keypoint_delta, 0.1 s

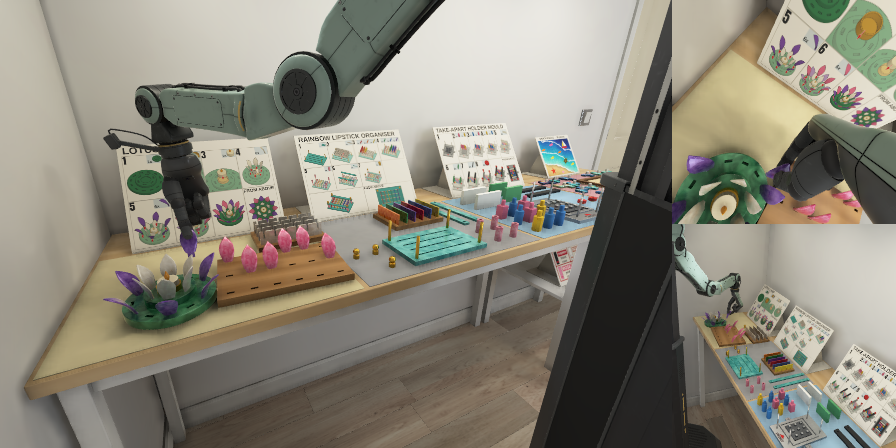R -324 251 623, 25 82 -52, -18 57 80, 0, tips 19 47 148, 22 66 150, 8 54 76, -14 51 67. Base. Camera 357, -1 36 93, 100 2 0

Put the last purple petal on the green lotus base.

R472512486496502501496502502t501509497i501491497m500500500r500500500 B500500500
